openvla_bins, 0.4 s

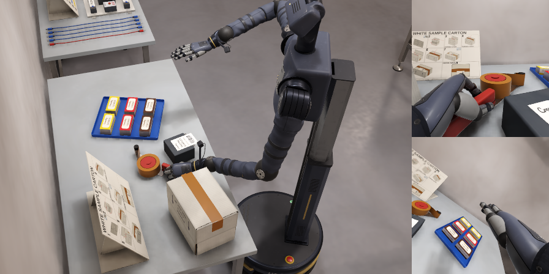R -71 -349 2176, -41 72 56, -86 -11 -49, 29, tips 56 104 74, 27 143 97, 4 154 102, -17 145 98, -40 122 86. L -179 157 2113, -63 20 75, 75 -9 66, 12, tips 30 -27 124, 16 -55 125, 5 -54 123, -8 -35 103, -27 -23 53. Base. Camera 1648, 2 -70 -71

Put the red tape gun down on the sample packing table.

128 128 128 128 128 128 78 128 128 128 128 128 128 128 128 128 128 128 128 128 128 128 128 128 129 128 129 128 1 139 146 135 127 120 132 128 127 129 126 125 131 128 128 128 128 128 128
